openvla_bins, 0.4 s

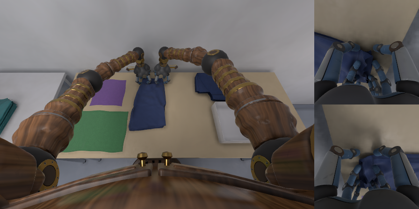R 36 -221 1116, -5 47 88, -64 66 -39, 62, tips 0 -40 179, 41 0 178, 0 41 178, -40 0 179. L -114 -219 1115, 6 46 89, -77 -55 33, 61, tips 0 40 179, 40 0 179, 0 -41 178, -41 0 179. Base. Camera 1705, 0 -47 -89

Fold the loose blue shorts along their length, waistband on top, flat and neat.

128 128 128 128 128 128 29 128 136 125 118 128 124 128 118 124 137 128 124 128 128 128 128 128 128 36 128 121 125 119 128 124 128 137 124 137 128 124 128 128 128
